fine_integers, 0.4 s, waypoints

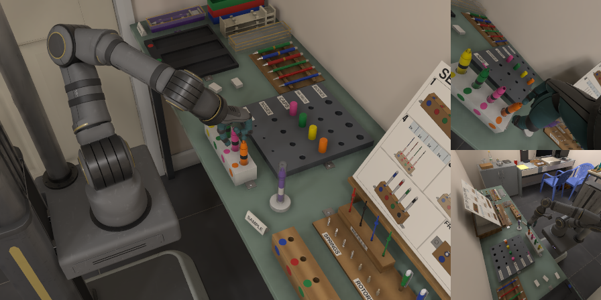R 341 -60 111, 1 0 -100, 100 1 1, 16, tips 13 19 104, 13 58 105, 5 37 62. Base. Camera 57 -767 872, 24 65 -72, 92 -38 -4
34108,-6038,11070,21997,22306,164,1622,1307,1868,10400,1254,5834,10494,516,3666,6219,0,0,0

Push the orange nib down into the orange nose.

35677,-4606,12561,22082,22381,19,1813,1324,1877,10402,1254,6234,10594,506,3674,6180,3,9,-3
